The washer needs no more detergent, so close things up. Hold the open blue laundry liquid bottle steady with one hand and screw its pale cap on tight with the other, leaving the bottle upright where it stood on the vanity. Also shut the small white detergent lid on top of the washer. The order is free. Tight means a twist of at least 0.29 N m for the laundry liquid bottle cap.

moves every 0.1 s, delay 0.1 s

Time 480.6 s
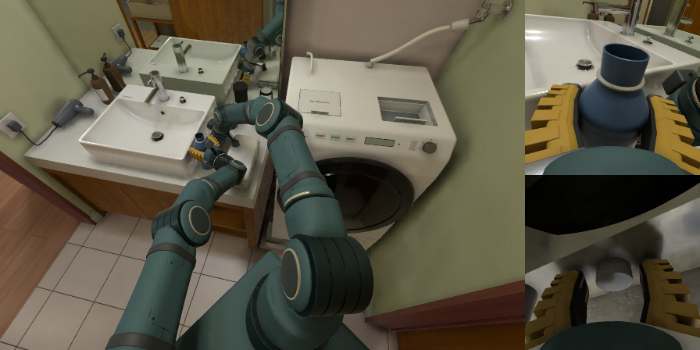C554 R453692431468593519448500414050e513603364 L446668404431510572572499569057e461617300

R500499500500501500472
hold
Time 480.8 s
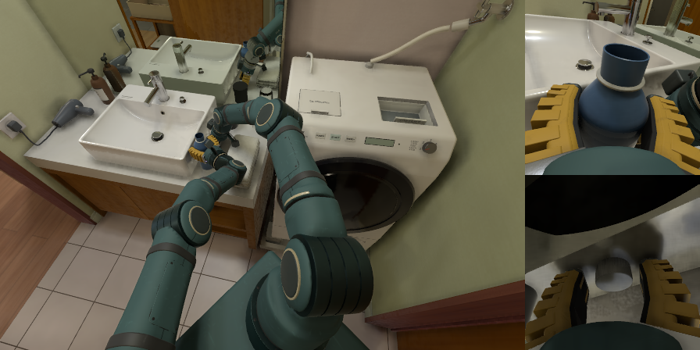C554 R453692431468593519448500415050e513603364 L446668404431510572572500569057e461617300

R500500500500500500500
hold
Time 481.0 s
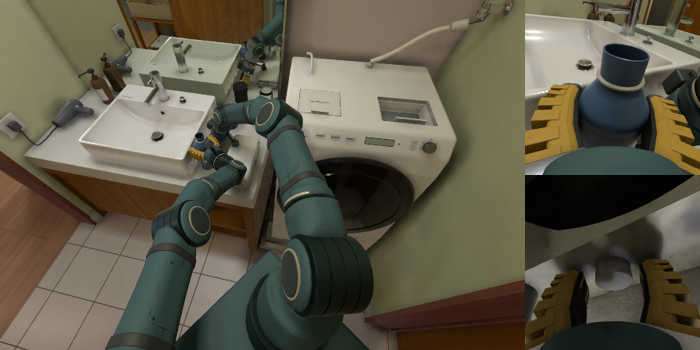C554 R453692431468593520448500415039e513603364 L446668404431510572572499569057e461617300

hold
hold
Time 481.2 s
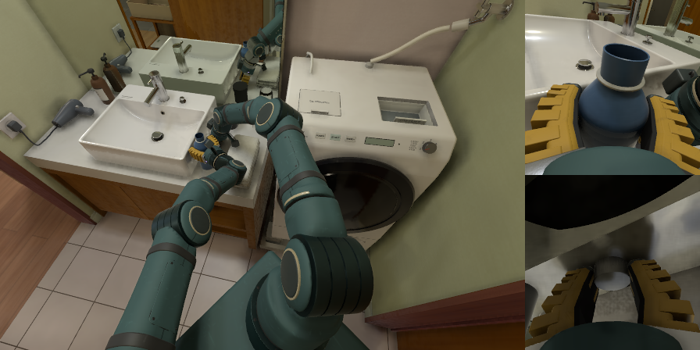C554 R453692431468593520448500415031e513603364 L446668404431510572572499569057e461617300

hold
hold
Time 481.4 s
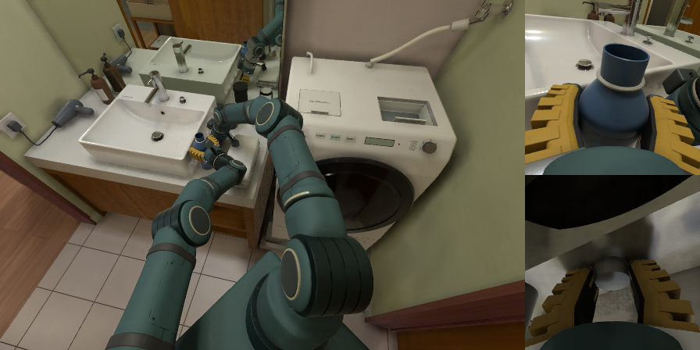C554 R453692431468593520448500415031e513603364 L446668404431510572572499569057e461617300

R501497500500500500494
R501492500
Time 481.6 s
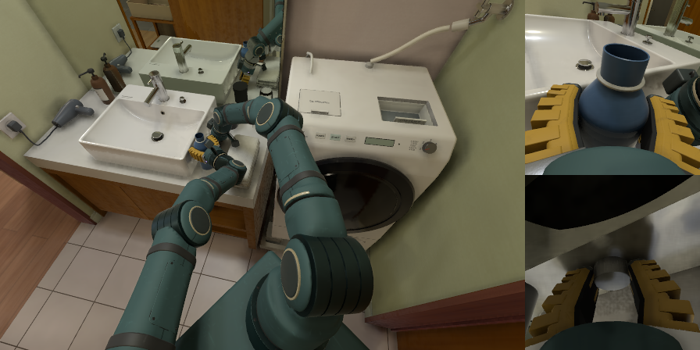C554 R453691430468593520448500415031e513602364 L446668404431510572572500569057e461617300

R502483502
R503476502
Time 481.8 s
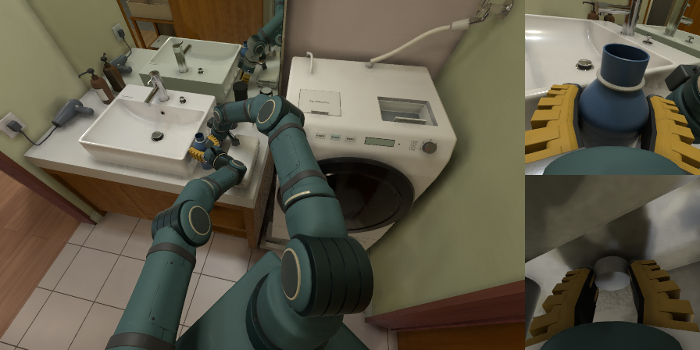C554 R454688431468593520448500415031e514599364 L446668404431510572572500569057e461617300

R504467503
R505460503
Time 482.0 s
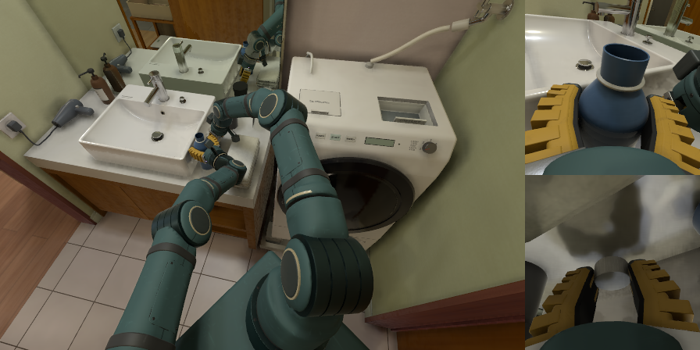C554 R455681431468593520448500415031e516594364 L446668404431510572572499569057e461617300

R505453504
R505450503
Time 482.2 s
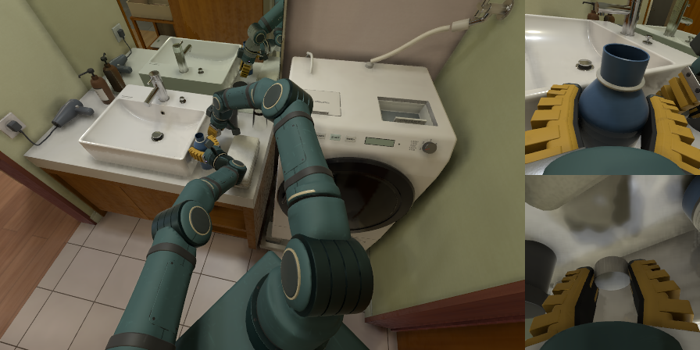C554 R456674432468593520448500415031e517590364 L446668404431510572572499569057e461617300

R504446502500498500500
R503447500
